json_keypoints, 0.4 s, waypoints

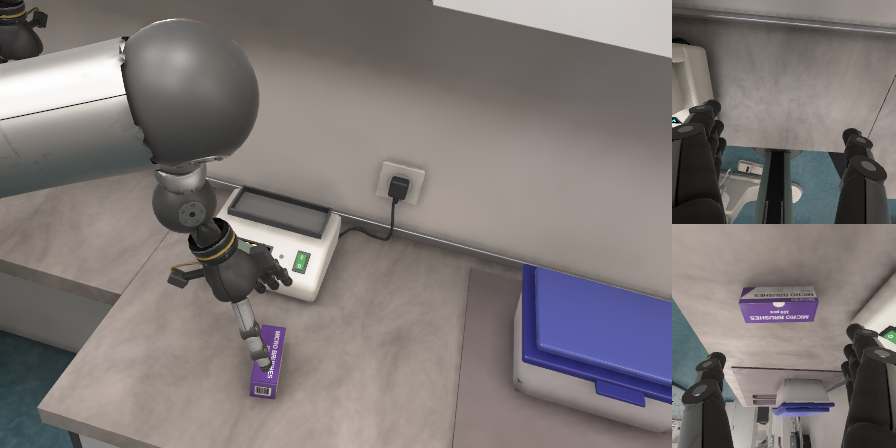R 415 -559 118, 12 -47 -88, 97 25 -1, 126, tips 0 -75 145, 23 74 147, 0 74 147, -23 74 147. L 672 -2 207, 0 0 -100, 0 -100 0, 126, tips 0 76 145, 23 -74 147, 0 -74 147, -23 -74 147. Camera -113 -707 780, 76 10 -65, 25 -96 13
{"right": {"points": [401.3, -502.2, 222.9, 344.5, -576.9, 118.3, 485.9, -540.4, 117.5], "thumb": [0.0, -75.3, 145.1], "index": [23.0, 73.7, 146.7], "middle": [0.0, 73.7, 146.7], "ring": [-23.0, 73.7, 146.7]}, "left": {"points": [672.1, -2.0, 327.4, 671.9, -74.9, 207.3, 671.9, 71.2, 207.5], "thumb": [0.0, 75.8, 144.9], "index": [23.0, -74.1, 146.5], "middle": [0.0, -74.1, 146.5], "ring": [-23.0, -74.1, 146.5]}}

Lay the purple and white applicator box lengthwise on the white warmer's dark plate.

{"right": {"points": [402.6, -503.4, 154.4, 341.9, -576.3, 50.7, 485.3, -548.6, 50.2], "thumb": [0.0, -73.3, 145.1], "index": [23.0, 72.7, 146.7], "middle": [0.0, 72.7, 146.7], "ring": [-23.0, 72.7, 146.7]}, "left": {"points": [671.6, -2.9, 327.9, 671.4, -75.8, 207.8, 671.5, 70.3, 207.9]}}
